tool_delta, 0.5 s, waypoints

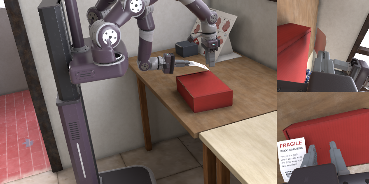R 283 588 1481, 2 100 0, 16 -1 -99, 30. L 180 605 1551, 97 17 16, 17 -99 3, 0. Base. Camera 754, -5 43 90, 99 11 0

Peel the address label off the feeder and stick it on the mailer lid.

R500501500 L499500500499500500499 B494417513
